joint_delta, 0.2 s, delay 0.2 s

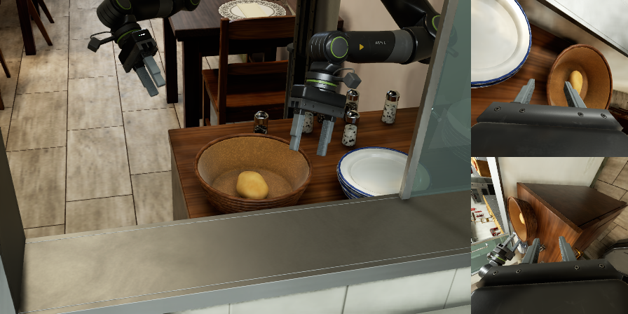R joints 50 -16 54 41 -82 22, 605 163 119, -2 77 -64, 1 -64 -77, 39. L joints -1 57 108 34 -75 -89, 478 535 93, 46 28 -84, 87 -31 37, 60. Torso joints 880. Camera 1257 1207 750, -54 -63 -56, -77 64 3

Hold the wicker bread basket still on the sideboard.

L515446460460511463461
